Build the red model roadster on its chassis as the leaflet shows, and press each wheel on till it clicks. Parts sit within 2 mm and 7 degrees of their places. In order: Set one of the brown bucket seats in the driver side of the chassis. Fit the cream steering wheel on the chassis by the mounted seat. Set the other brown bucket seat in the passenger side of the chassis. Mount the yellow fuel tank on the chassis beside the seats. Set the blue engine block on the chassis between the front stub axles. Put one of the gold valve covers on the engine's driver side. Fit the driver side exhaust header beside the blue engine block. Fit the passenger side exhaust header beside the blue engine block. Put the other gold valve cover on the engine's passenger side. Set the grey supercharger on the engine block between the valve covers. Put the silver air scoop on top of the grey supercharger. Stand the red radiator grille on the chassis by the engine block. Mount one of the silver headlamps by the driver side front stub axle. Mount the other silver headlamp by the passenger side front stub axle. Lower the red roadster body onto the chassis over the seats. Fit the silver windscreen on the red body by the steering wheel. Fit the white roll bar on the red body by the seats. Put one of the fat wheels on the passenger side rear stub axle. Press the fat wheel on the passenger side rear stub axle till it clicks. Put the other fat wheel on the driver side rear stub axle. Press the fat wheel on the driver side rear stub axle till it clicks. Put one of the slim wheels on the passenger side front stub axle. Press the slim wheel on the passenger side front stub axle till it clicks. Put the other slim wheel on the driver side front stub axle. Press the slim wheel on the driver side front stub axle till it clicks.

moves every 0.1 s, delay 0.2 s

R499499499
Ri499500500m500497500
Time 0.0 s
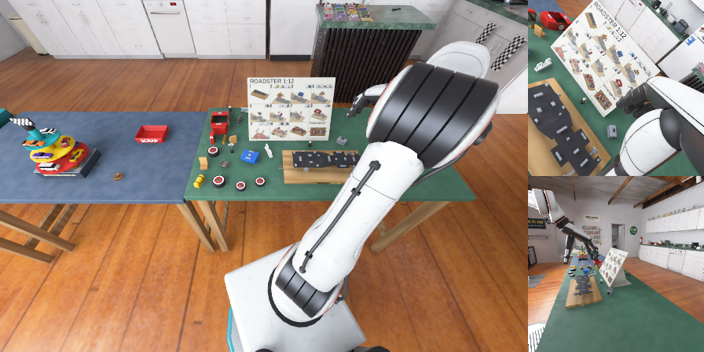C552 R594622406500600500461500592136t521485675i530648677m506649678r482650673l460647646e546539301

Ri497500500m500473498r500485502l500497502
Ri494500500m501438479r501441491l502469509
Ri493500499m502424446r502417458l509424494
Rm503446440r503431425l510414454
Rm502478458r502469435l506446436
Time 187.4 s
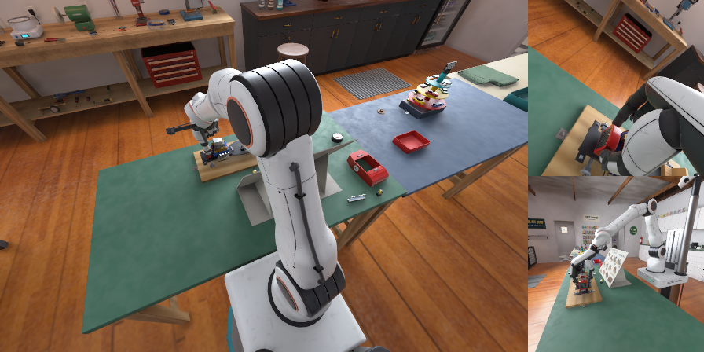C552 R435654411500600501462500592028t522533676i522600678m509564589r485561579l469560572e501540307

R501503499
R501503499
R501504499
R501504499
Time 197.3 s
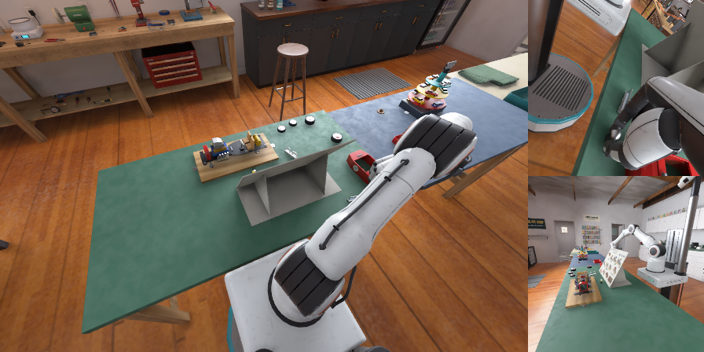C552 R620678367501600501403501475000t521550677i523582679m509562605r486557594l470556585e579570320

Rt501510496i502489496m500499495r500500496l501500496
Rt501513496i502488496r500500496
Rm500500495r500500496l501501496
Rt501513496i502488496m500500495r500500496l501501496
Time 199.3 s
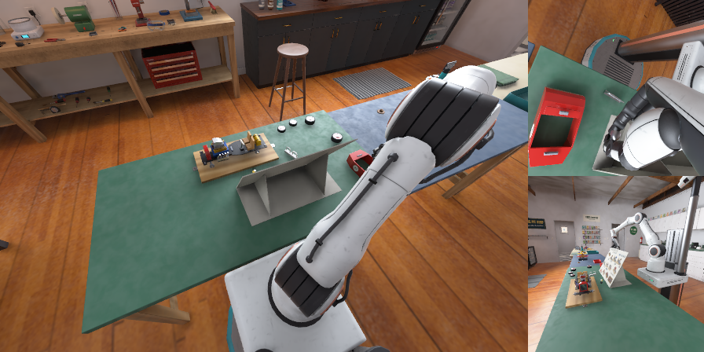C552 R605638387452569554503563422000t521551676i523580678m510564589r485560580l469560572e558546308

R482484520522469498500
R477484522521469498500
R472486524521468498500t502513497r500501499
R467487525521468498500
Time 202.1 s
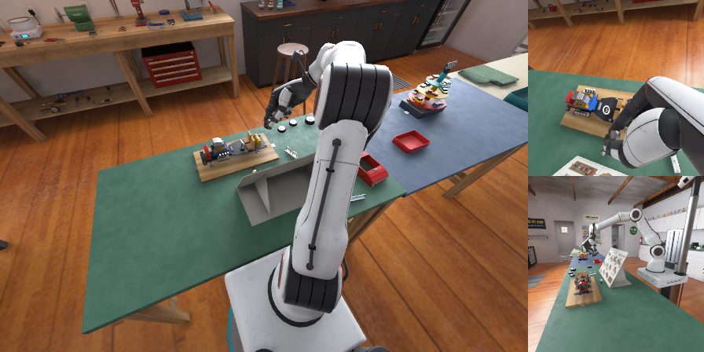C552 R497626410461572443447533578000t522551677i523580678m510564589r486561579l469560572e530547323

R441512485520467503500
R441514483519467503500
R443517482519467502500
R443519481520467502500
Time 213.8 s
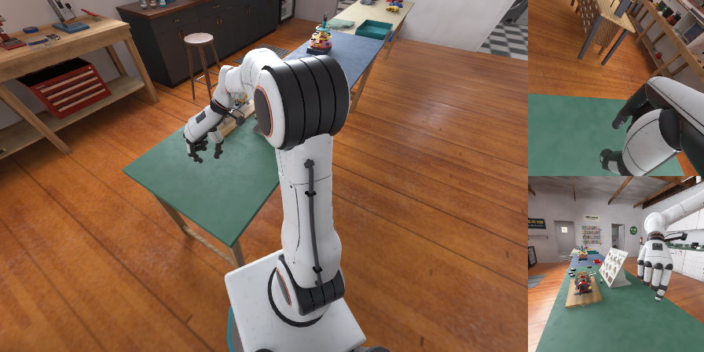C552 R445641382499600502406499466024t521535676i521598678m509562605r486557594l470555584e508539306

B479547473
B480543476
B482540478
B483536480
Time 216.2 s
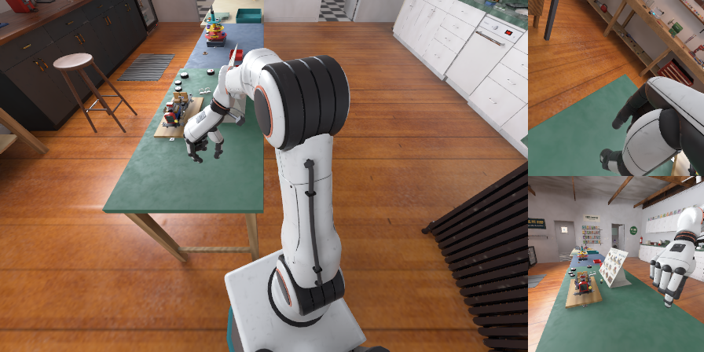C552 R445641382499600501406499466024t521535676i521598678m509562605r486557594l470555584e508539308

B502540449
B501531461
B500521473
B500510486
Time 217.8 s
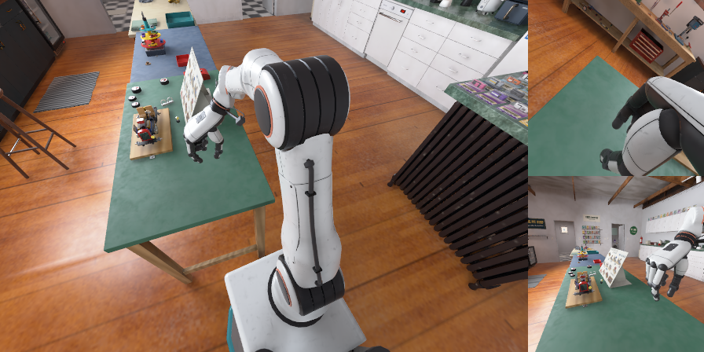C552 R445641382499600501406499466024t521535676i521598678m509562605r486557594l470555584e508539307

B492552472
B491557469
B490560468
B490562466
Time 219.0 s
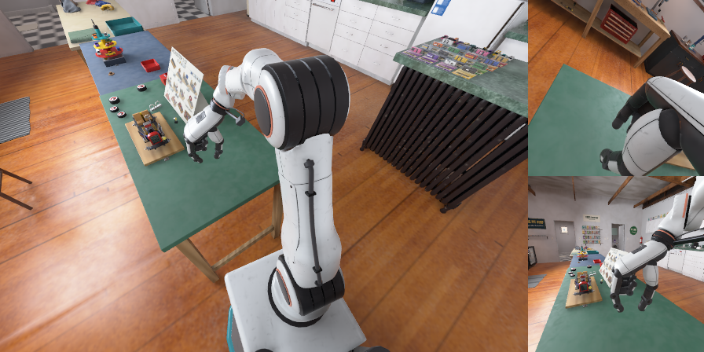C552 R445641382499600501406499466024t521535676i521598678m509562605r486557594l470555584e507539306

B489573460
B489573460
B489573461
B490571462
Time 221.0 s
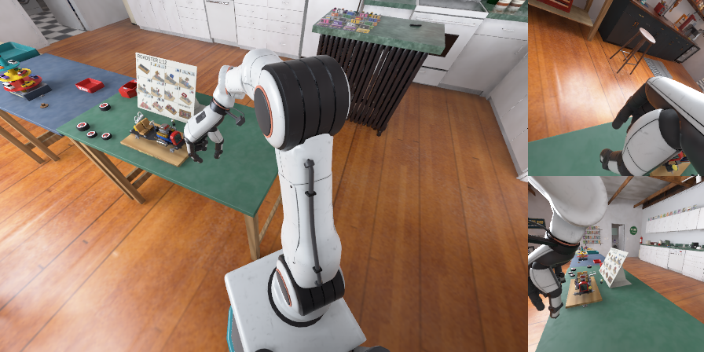C552 R445641382499600502406500466024t521535676i521598678m509562605r486557594l470555584e509539308

B497513493
B498508495
hold
hold
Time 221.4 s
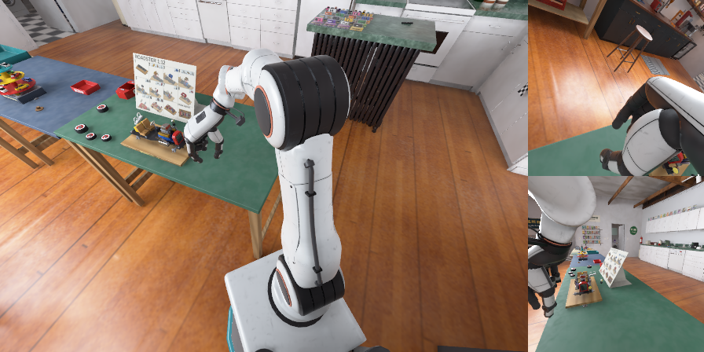C552 R445641382499600502406500466024t521535676i521598678m509562605r486557594l470555584e510539308

hold
hold
hold
hold
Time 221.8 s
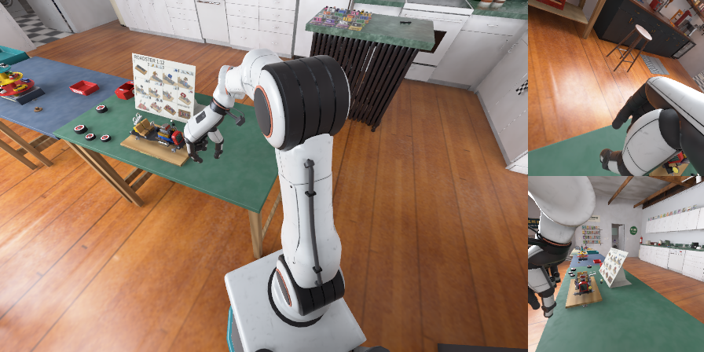C552 R445641382499600501406499466024t521535676i521598678m509562605r486557594l470555584e510539308

B501503499
B503507497
B505511495
B507514494
B509518493
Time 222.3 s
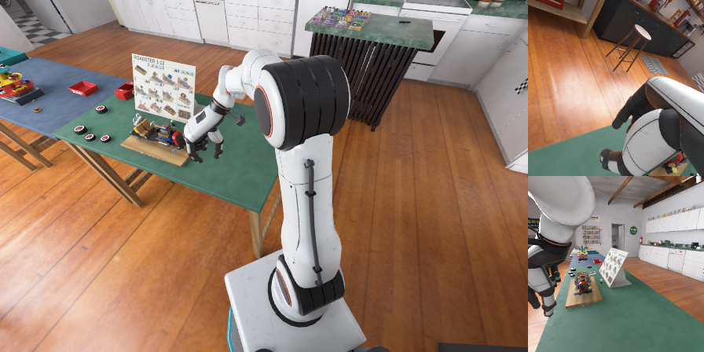C552 R445641382499600502406499466024t521535676i521598678m509562605r486557594l470555584e510539308

B510521492
B512525490
B513528488
B515532486
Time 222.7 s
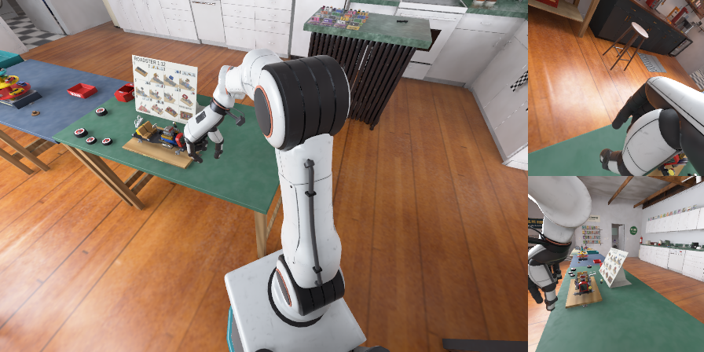C552 R445641382499600501406499466024t521535676i521598678m509562605r486557594l470555584e510539308

B517535485
B519539484
B520542483
B521544482
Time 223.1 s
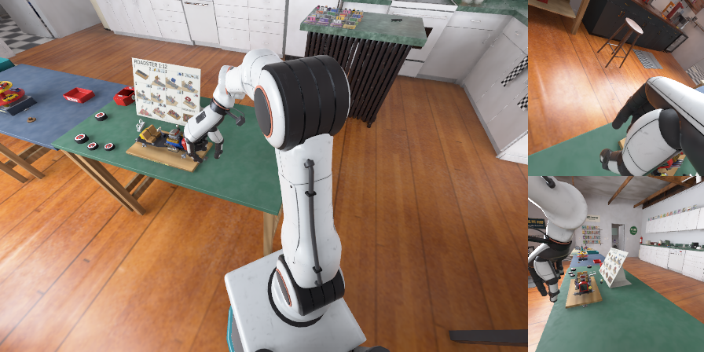C552 R445641382499600502406499466024t521535676i521598678m509562605r486557594l470555584e512539308

B523547480
B525550479
B526553478
B527555477
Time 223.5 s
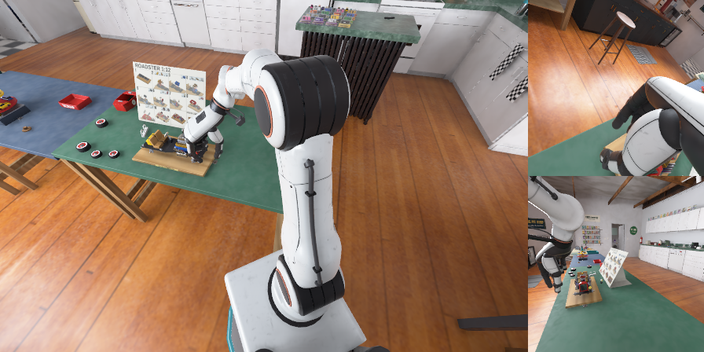C552 R445641382499600502406499466024t521535676i521598678m509562605r486557594l470555584e513539308

B527556476
B528558476
B530560475
B531562474
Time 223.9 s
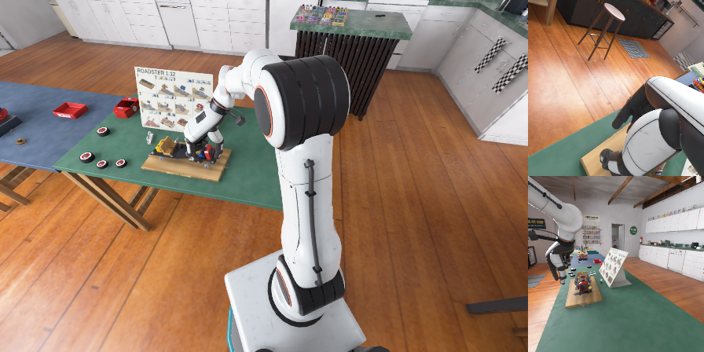C552 R445641382499600502406499466024t521535676i521598678m509562605r486557594l470555584e513539308

B532564473
B531565473
B532565473
B533566472
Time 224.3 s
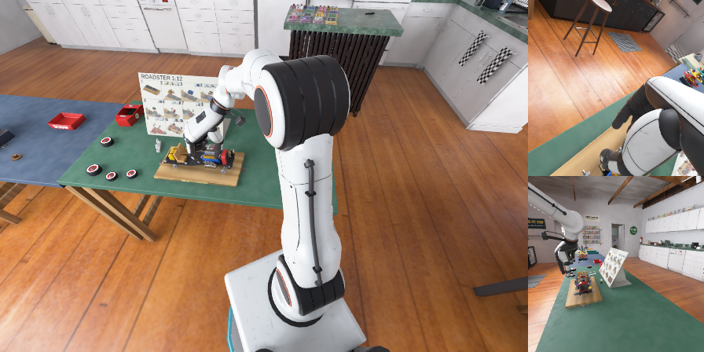C552 R445641382499600501406499466024t521535676i521598678m509562605r486557594l470555584e510539308

B534567472
B533568472
B533568472
B533567472
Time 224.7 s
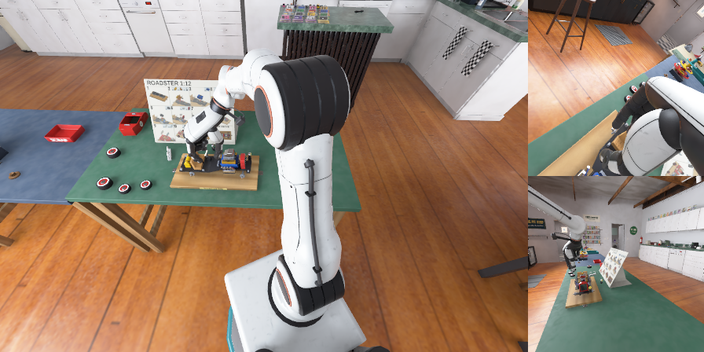C552 R445641382499600501406499466024t521535676i521598678m509562605r486557594l470555584e510539308

B534567471
B533567472
B533566472
B532565473
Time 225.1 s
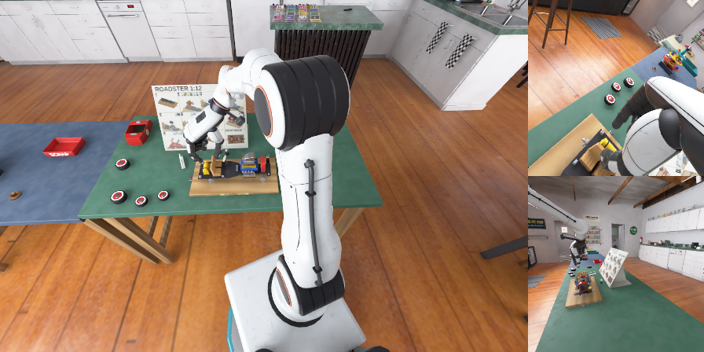C552 R445641382499600501406499466024t521535676i521598678m509562605r486557594l470555584e513539308

B532564473
B531563474
B530561474
B529560475
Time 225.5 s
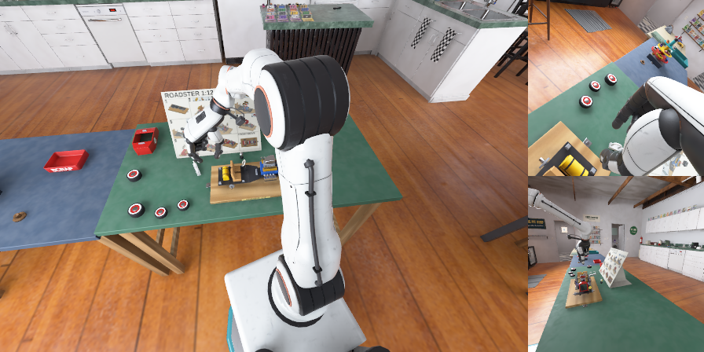C552 R445641382499600502406499466024t521535676i521598678m509562605r486557594l470555584e510539308

B528558476
B527556477
B526553478
B525550479
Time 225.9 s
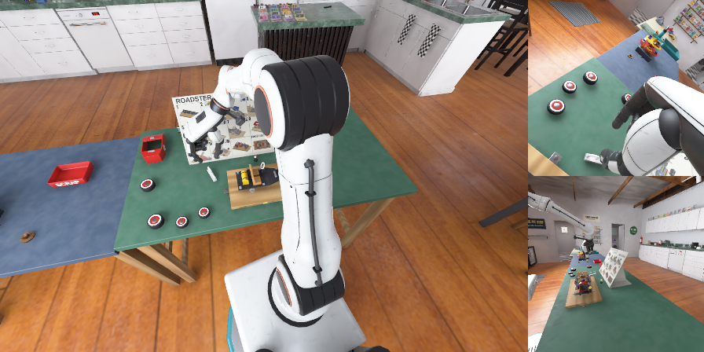C552 R445641382499600501406500466024t521535676i521598678m509562605r486557594l470555584e510539308

B524549479
B522546480
B521543482
B519539484
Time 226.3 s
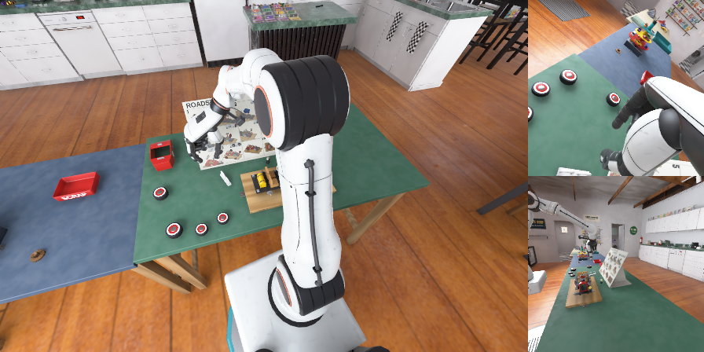C552 R445641382499600501406500466024t521535676i521598678m509562605r486557594l470555584e512539308

B518537485
B516534486
B514530487
B513526489
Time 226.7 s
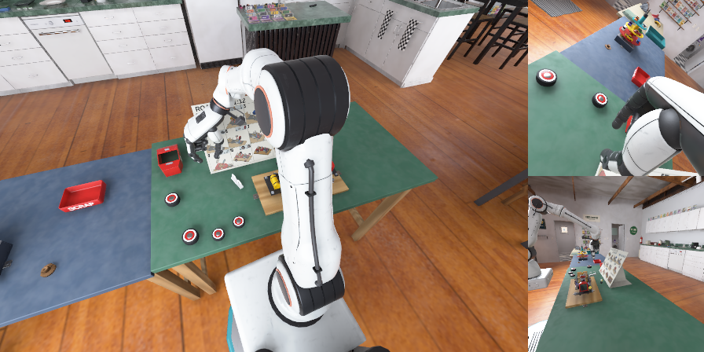C552 R445641382499600501406499466024t521535676i521598678m509562605r486557594l470555584e510539308

B511523491
B509520492
B507516493
B506512495
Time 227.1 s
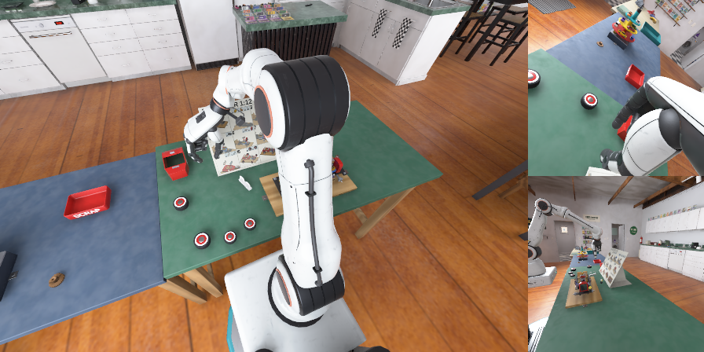C552 R445641382499600501406500466024t521535676i521598678m509562605r486557594l470555584e510539308

B504508497
B502505498
hold
hold
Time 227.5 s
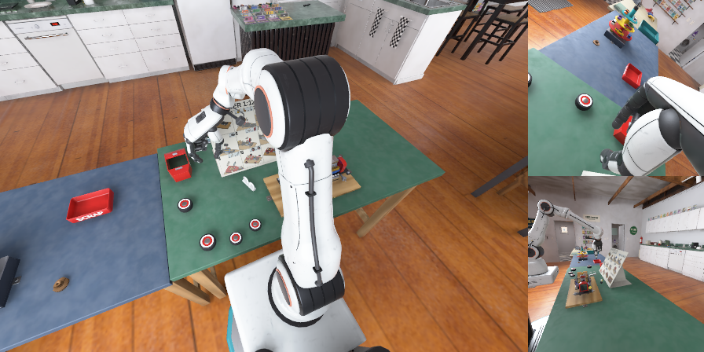C552 R445641382499600501406500466024t521535676i521598678m509562605r486557594l470555584e510539308

hold
hold
hold
R514503504500502500500
R529506509500505500500
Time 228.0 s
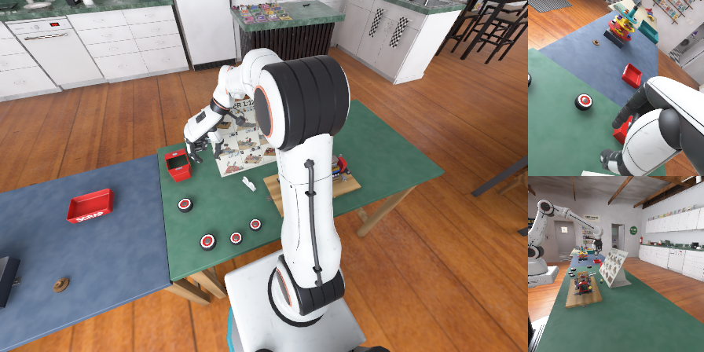C552 R445641382499600501406499466024t521535676i521598678m509562605r486557594l470555584e510539308

R542509514500508500500
R549511516500510500500
R551512516500513500500
R551512517500514499500
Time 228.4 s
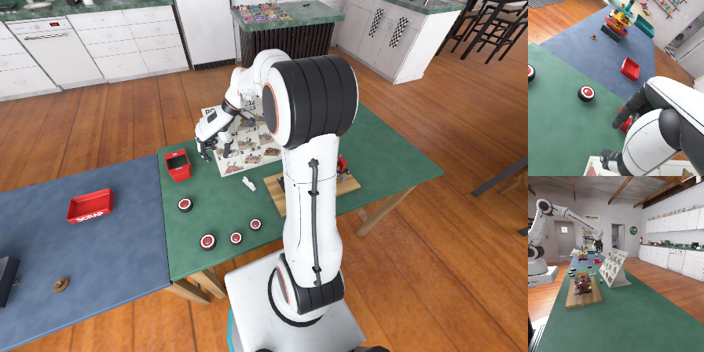C552 R459644387499600501403499474024t521535676i521598678m509562605r486557594l470555584e515539309

R551511517500515499500
R551512517500516499500
R551512517500516499500
R551512517500516498500
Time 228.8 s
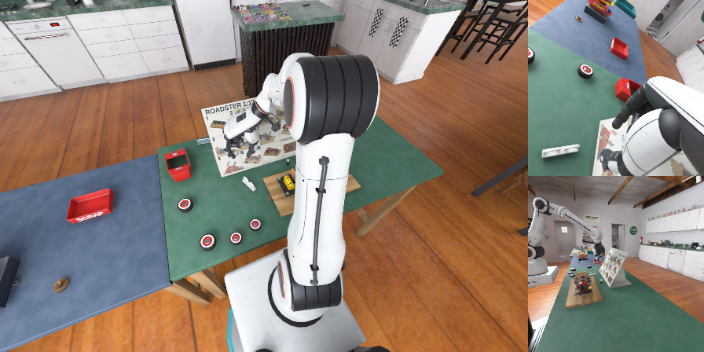C552 R483650396499600501400499499024t521535676i521598678m509562605r486557594l470555584e521539310

R550512517500516498500
R550512516501515499500
R550513517501514499500
R549514517500513499500
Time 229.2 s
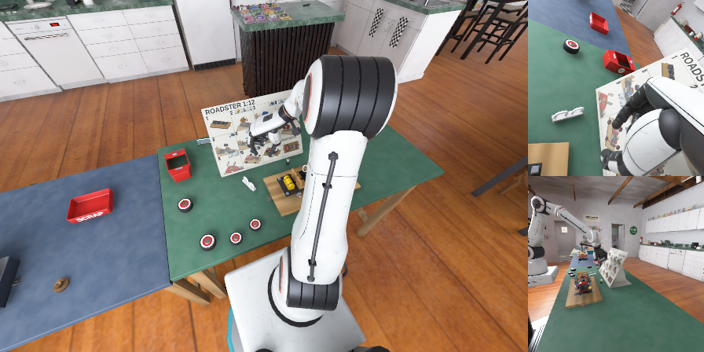C552 R506656403499600500403499523024t521535676i521598678m509562605r486557594l470555584e528540312

R545515515500510499500
R539515513501508498500
R526515509501505498500
R512513504501503499500
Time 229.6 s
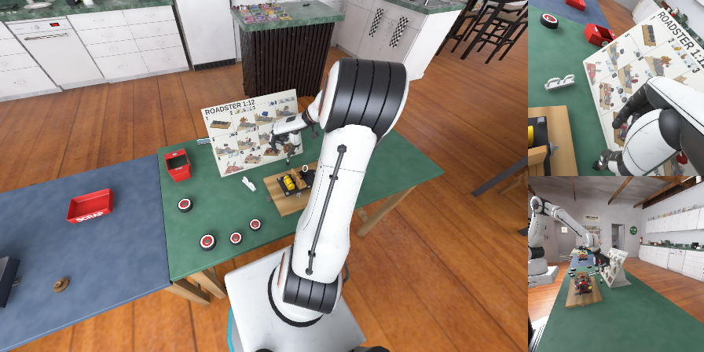C552 R523662409499600500407499537024t521535676i521598678m509562605r486557594l470555584e535544318

R502507501
hold
R499499499
hold
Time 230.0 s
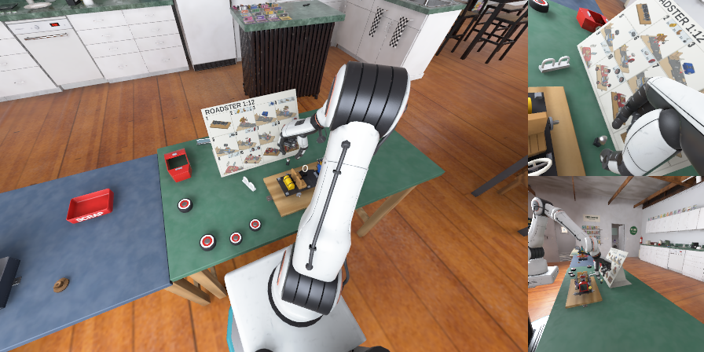C552 R528667412500600500409500541024t521535676i521598678m509562605r486557594l470555584e537545320

R500499499
hold
hold
R499499499
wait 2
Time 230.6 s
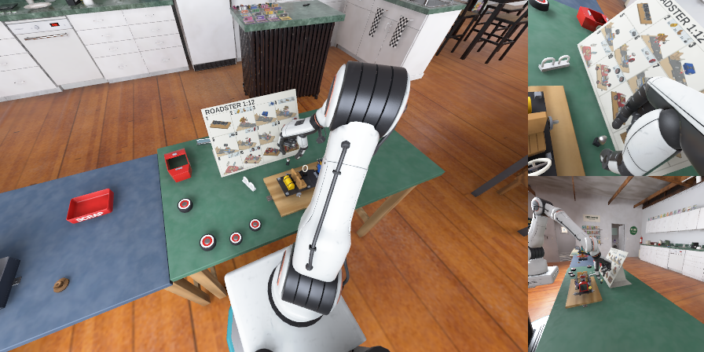C552 R528666412500600501409500541024t521535676i521598678m509562605r486557594l470555584e536545320

hold
R498501498500495500500
R497502498500490500500
R496503498499488499500
R496504498499488499500
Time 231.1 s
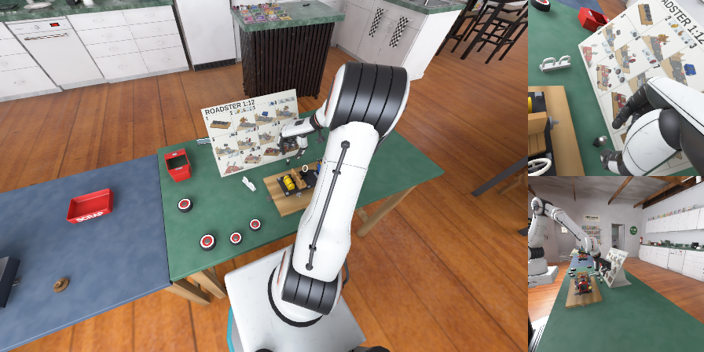C552 R528667411500600501406500534024t521535676i521598678m509562605r486557594l470555584e537546322

R498511498
R500518499500498500500
R500522499
R500520499
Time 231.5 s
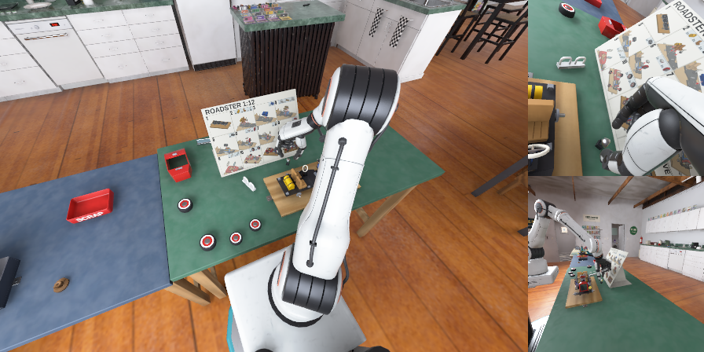C552 R527671411501600500403501524024t521535676i521598678m509562605r486557594l470555584e537550326

R500514499
R500507499
hold
hold
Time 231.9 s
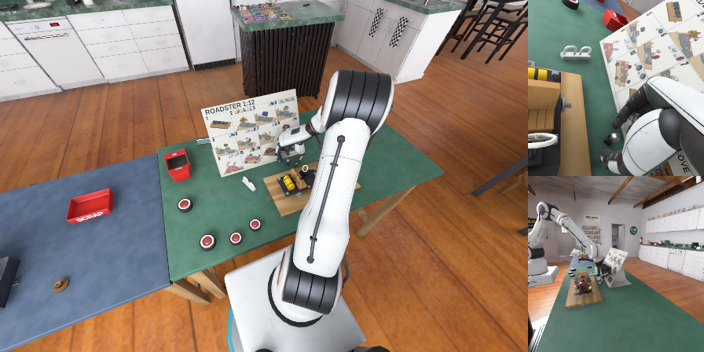C552 R527679411501600500403501524024t521535676i521598678m509562605r486557594l470555584e538552329

R500499499500501501500t500501501i500496500
Rt500504501i500494500
R501499499500501500500i500494500
Rt500506500i500494500
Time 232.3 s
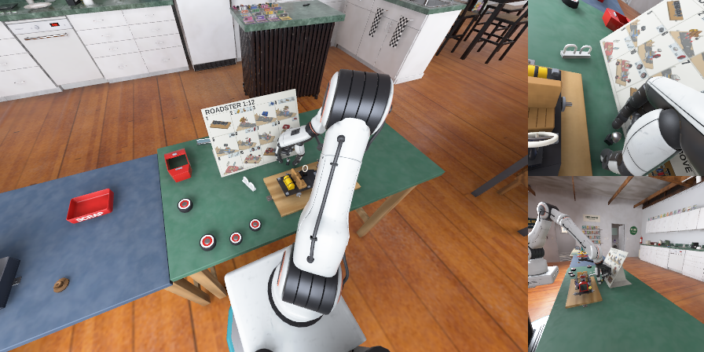C552 R527679411500600500403500524022t521536677i521595678m509562605r486557594l470555584e538552329

Rt500506500i500494500
Rt500506500i500493500
Rt500505500i501493500
Rt500505500i501493500
